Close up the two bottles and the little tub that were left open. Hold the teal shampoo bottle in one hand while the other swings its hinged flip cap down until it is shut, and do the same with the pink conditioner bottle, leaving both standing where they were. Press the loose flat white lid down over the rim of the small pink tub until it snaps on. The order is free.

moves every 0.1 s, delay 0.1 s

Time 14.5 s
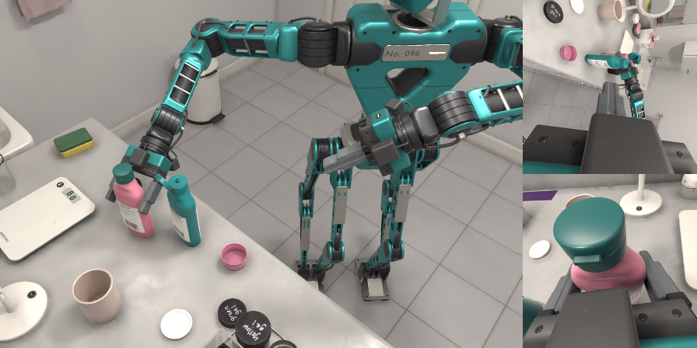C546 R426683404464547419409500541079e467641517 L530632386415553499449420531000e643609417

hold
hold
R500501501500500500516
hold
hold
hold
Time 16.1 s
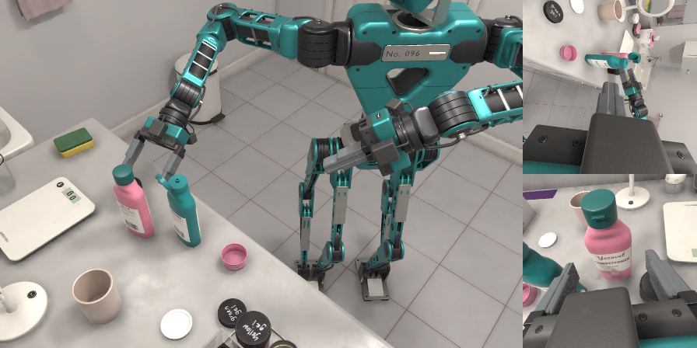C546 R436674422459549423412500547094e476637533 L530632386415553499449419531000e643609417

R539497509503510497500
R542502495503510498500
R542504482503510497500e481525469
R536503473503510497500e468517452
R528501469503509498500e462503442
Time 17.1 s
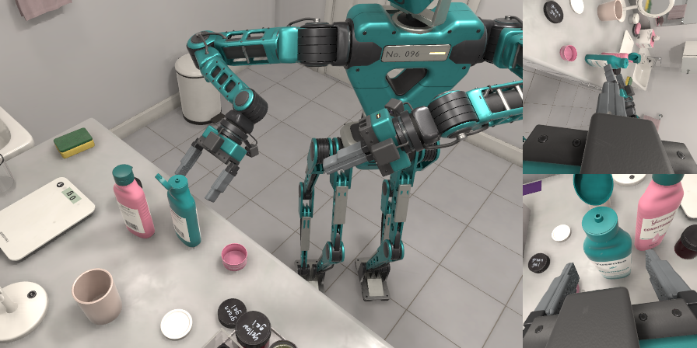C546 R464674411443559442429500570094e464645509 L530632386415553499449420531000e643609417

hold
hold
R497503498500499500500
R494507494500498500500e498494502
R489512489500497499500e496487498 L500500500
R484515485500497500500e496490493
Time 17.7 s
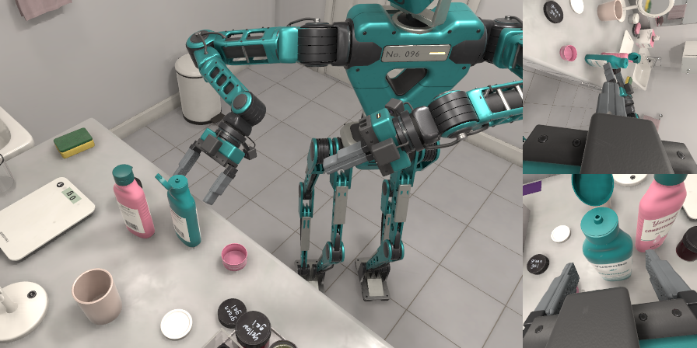C546 R463675409444558441428500569094e464644509 L530632386415553499449419531000e643609417

R484516484e495492489
R487514486500499500460e494488488
R492509491500499500460
R496504495500500500460
R499502498500500500460
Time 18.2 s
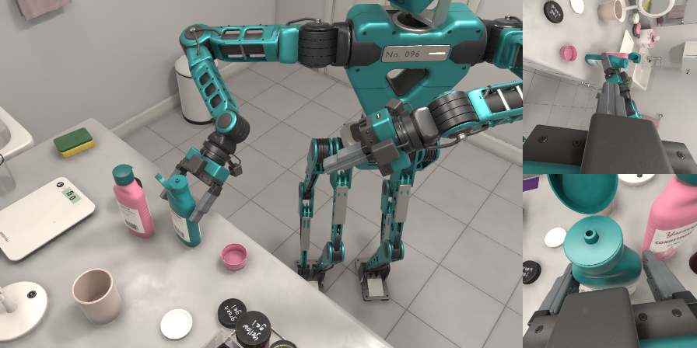C546 R456683402446558440426500567083e461638504 L530632386415553499449420531000e643609417

R499502500501500500490
R499502500500500499490
R499502500500500499490
hold
hold
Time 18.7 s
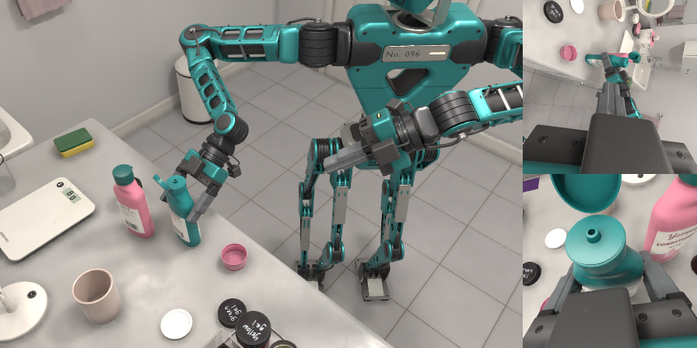C546 R455683401446559440426500567079e461638503 L530632386415553499449419531000e643609417

hold
R500502501
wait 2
R500497500
R502492500
R508484497500497500500
R517479495500493501500
R527477493499489501500 L501500499
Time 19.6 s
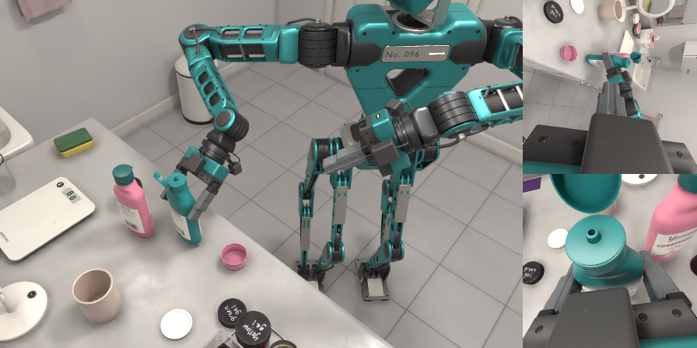C546 R457679401448559439424500565079e461638503 L530632385415553499449420531000e643609417

R536479490499485500500e500501498 L502500498
R541482488500482500500e499501495 L504500496
R543484487500481501500e498498491 L507501494
R542487488500481500500e498497490 L509501492500499500500
R541491488499481500500 L509501491
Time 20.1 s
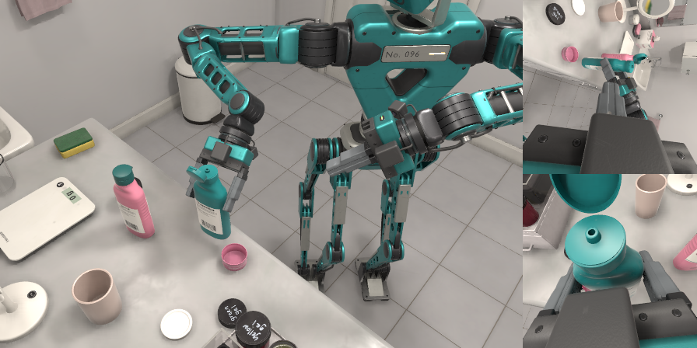C546 R476669395467559427409500541079e460637501 L532632384415553499449419531000e644609417

R539496489499481500500 L510502490500499500500
R538498490500481500500 L510501490500499500500
R538499491500481500500 L510501490500499500500
R537500491500481500500 L510501490500499500500
R539500491500481500500 L510501489500499500500
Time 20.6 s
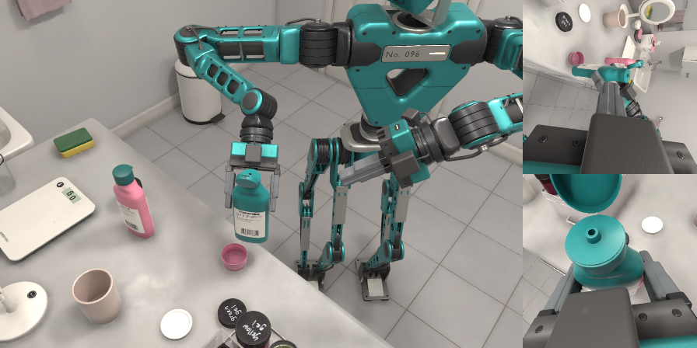C546 R499667389496559419400500505079e459634494 L537633378415553497449420530000e647611416

R541498492500482500500 L509501490500499500500
R543497493500482500500 L509501490500499500500
R546497494500481500500 L510501490500499500500
R546497494499481500500 L510501490500499500500
R545497494499482500500 L510501490500499500500
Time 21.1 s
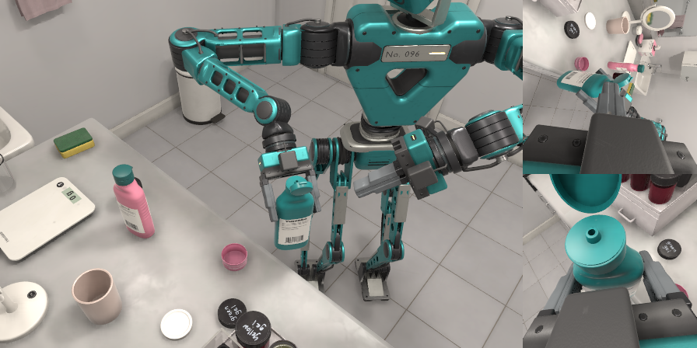C546 R522666385525559423405500469079e458629481 L543633373415553496448419529000e650613416

R540497496500484500500 L510501490500499500500
R532498497500487500500e505490475 L509501492500499500500e502502499
R520498498500492500500 L506501494e503498501
R510498499500496500500 L504500495500499500500e501500500
R504499500 Le500499500
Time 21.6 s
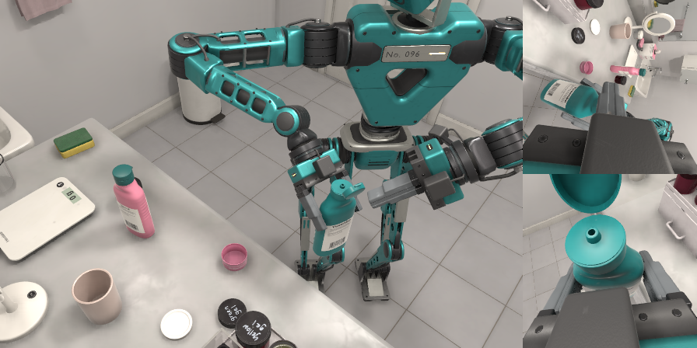C546 R542666382544559432416500445079e461624466 L547634368415553495448419528000e651614416

R501499500
hold
hold
L499502503
L496503506
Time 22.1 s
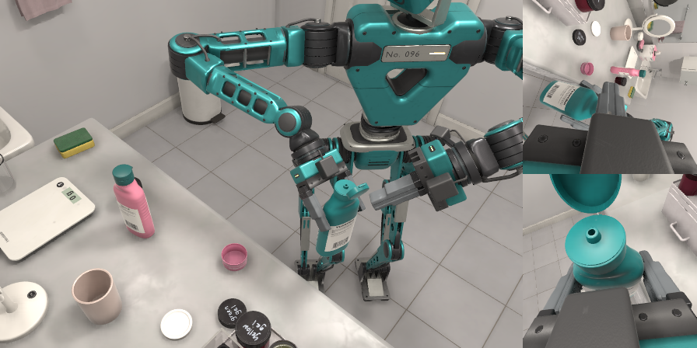C546 R543665382545559433417500444079e461624465 L548634367415553494447419527000e651614416

L493503511
L490502516
L489501519
L489502522
R501497500 L489508522
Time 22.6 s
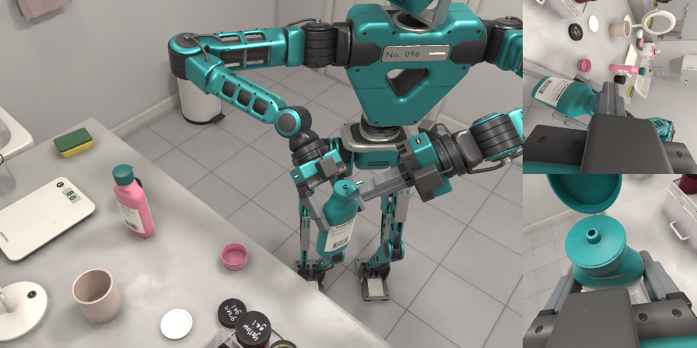C546 R542666382545559433417500444079e461624465 L544634374415553494448419527000e652613416

L491509518
L494508512
L496508508
L497507505
L499506503
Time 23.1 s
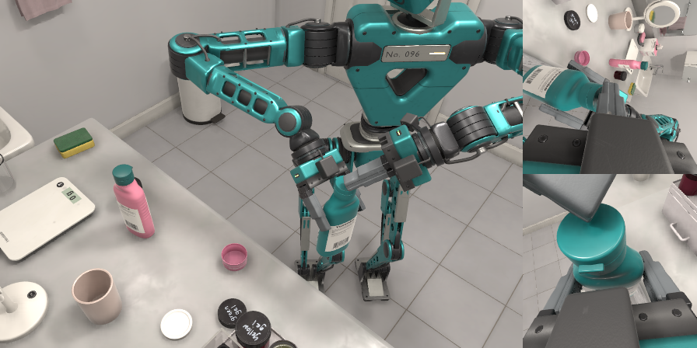C546 R543666382545559433417500444079e461624465 L539639382415553494448419528000e653612417

L500502502
L502499502
L505492502
R499499500500500499500 L508487502e506490503
L508484501e506489503
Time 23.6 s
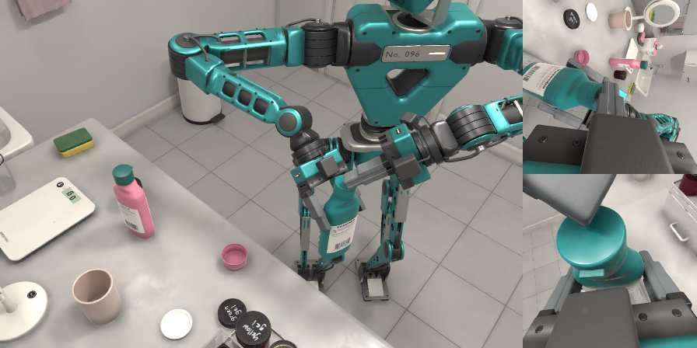C546 R543665382545559433417499444079e461624465 L540638383415553494447419527000e654611417

R500500501 L506487500e504493502
L504492500
hold
hold
hold
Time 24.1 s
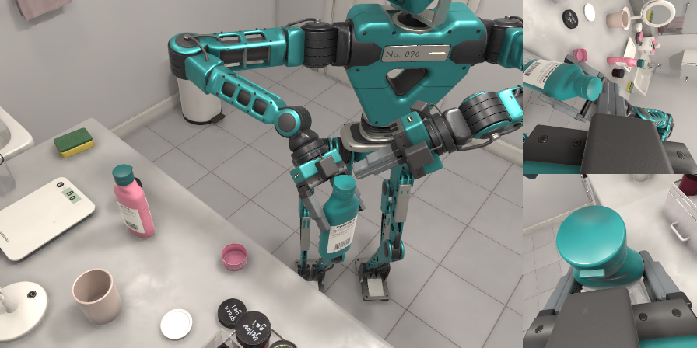C546 R543666382546559433417500444079e461624465 L543632383415553494447419527000e656608418

R495499501500502500500 L502499501
R488499501500505500500 L506498502500500500540
R479499503500510500500 L511496504500500500540
R471499504500514500500 L515495506500500500540
R464499505500517500500 L518494507500500500540
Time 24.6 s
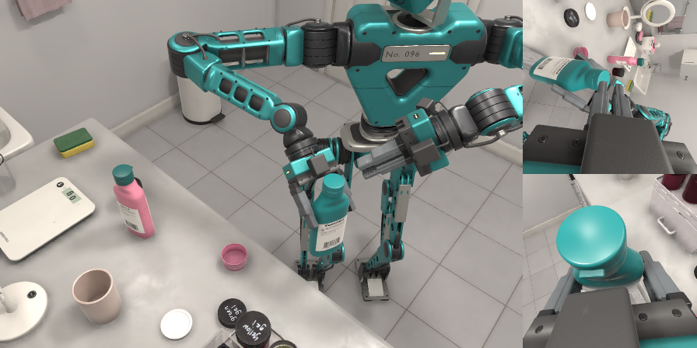C546 R536665383538559429411500454079e460625469 L546631384415553494447419527013e659607418

R461499505500518500500 L519493507500500500540
R459500506500518500500 L520493507500500500540
R458500507500519500500 L520493508500500500540
R457501509500519500500 L520492508500501500540e519495508
R456502511500519500500 L520492507500501500540
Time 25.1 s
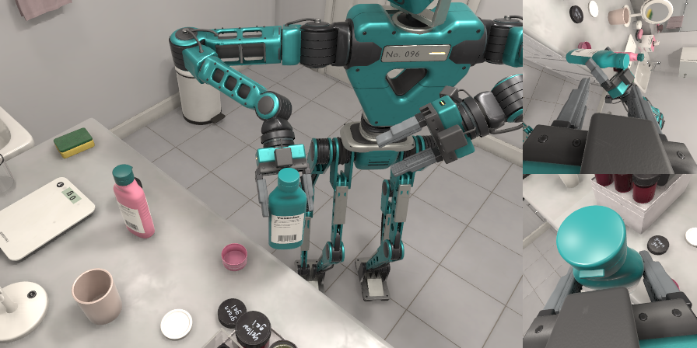C546 R513665387511559420401500487079e458630484 L557627388415553494448419527058e670605422

R455503512500519500500e503510526 L517494506
R454503512500519500500e504512525 L514495506
R454503513500519500500e505510522 L510497504
R454504514500519500500e505507520 L506498502
R454505513500519500500e504505518
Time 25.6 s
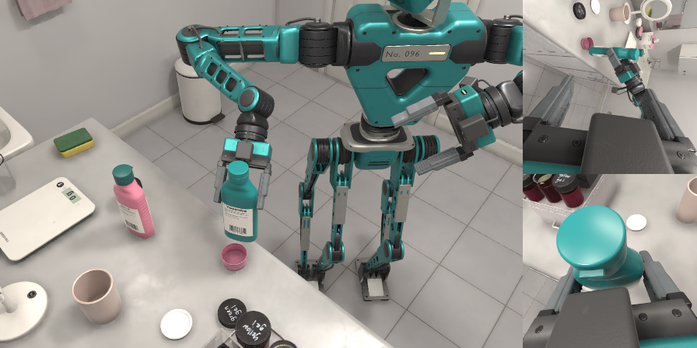C546 R488668393481559422403500524079e460636498 L565625391415553494448419528094e678604425

R455506512500519500500e504506512
R457508511500519500500
R460511510500518501500
R465516509500517501500
R471518508500514500500e500502498
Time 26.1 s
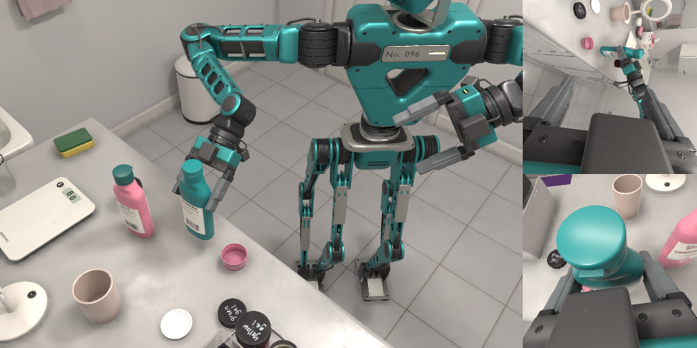C546 R463673399454559433417500556079e461638505 L565624391415553494448419528094e678604425

R480519505500510500500e500504496
R488518503500506500500e499500496
R495514502e499497498
R499509501e500500499
R501503500
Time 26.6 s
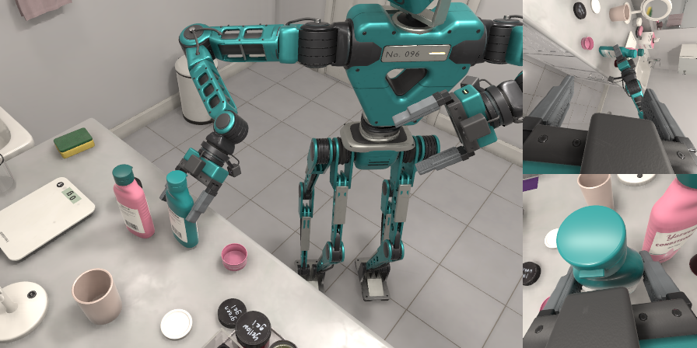C546 R455683401446559440426500567079e461638503 L565624391415553494448419528094e678604425

hold
R501502500
hold
hold
R501503500500500499516
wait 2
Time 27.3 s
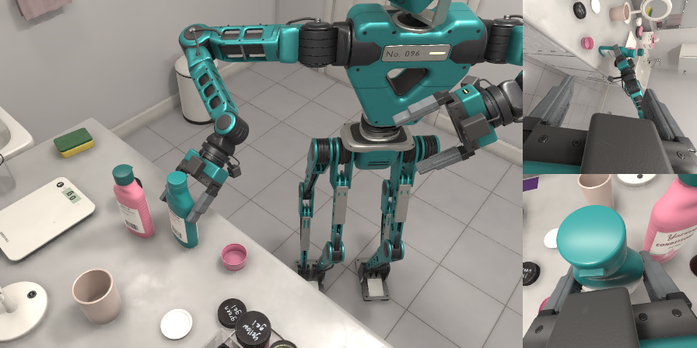C546 R455683401446559440426499567082e461638503 L565624391415553494448419528094e678604425

hold
hold
hold
R500499501
R501498502
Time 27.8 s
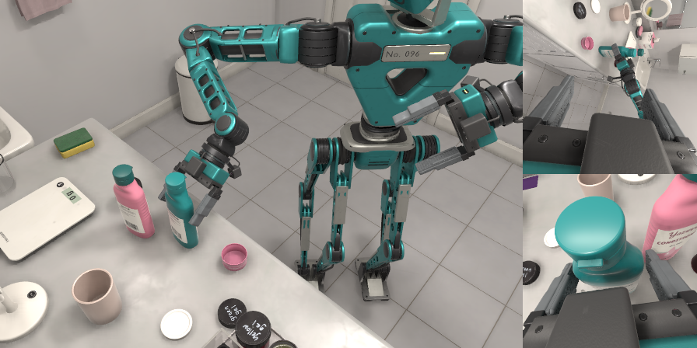C546 R456683401446559440426500567094e461638503 L565624391415553494448419528094e678604425

R505495506
R511489511
R519487513501500499500
R527489512503500498500
R535497506505499496492e496498486
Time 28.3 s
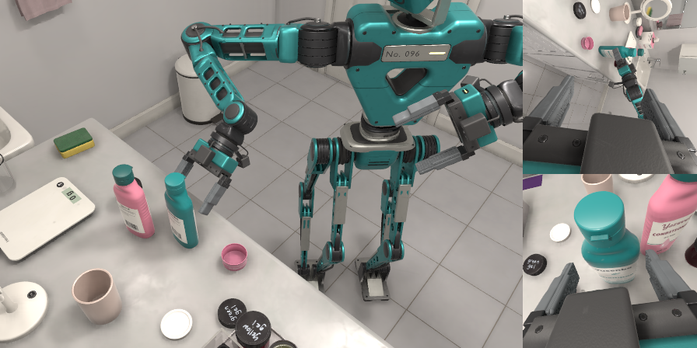C546 R461679406446560440426500567094e462638506 L565624391415553494448419528094e678604425

R542507496508497494500e491493468
R542513487510497493500e490484449
R539514480510498492500e492478441
R529510474509498493500
R515502467508498494500
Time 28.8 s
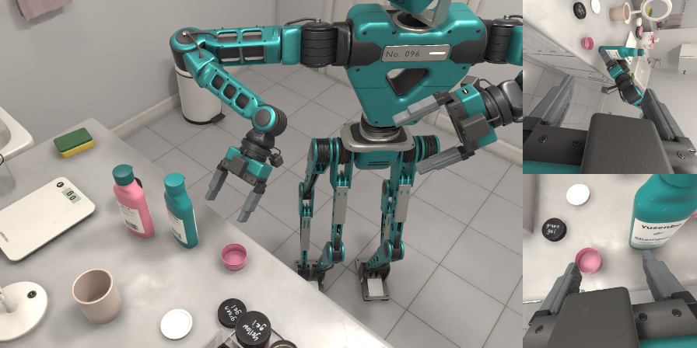C546 R484683401457575449423499563086e458632486 L565624391415553494448419528094e678604425

R500493460505498495500
R488488456504498496500
R481491455504498496500
R478499456505498495500
R475508459507498494500
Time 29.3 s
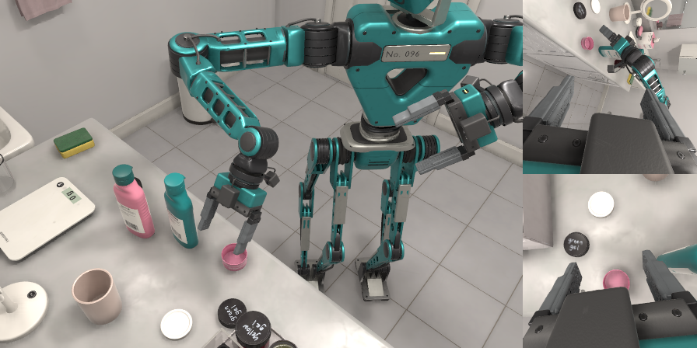C546 R480680378466583457421499561086e461624466 L565624391415553494448419528094e678604425

R472516460509497493500
R472521463510496493500
R474521467509497493500
R476520470508498494500
R479520474507498495500
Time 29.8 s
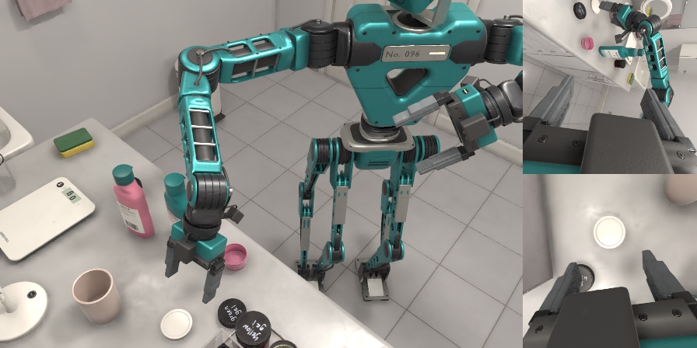C546 R466689357480594471418500557086e469622447 L565624391415553494448419528094e678604425

R483519480505498497500
R490514489503498499500
R495509496501499500500
R497504499500500500500
hold
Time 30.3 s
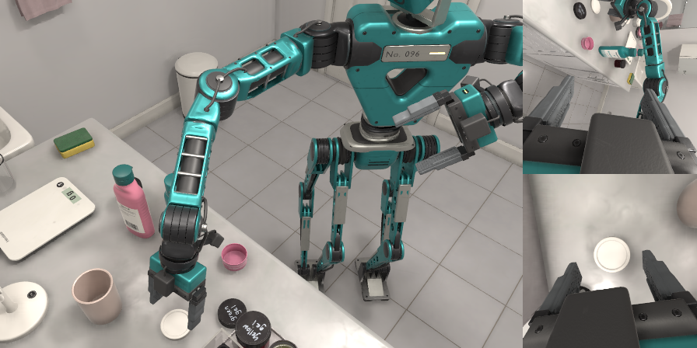C546 R460696349485596477416500554086e479627433 L565624391415553494448419528094e678604425

hold
R499505500
R498510499
R498516498
R497520497
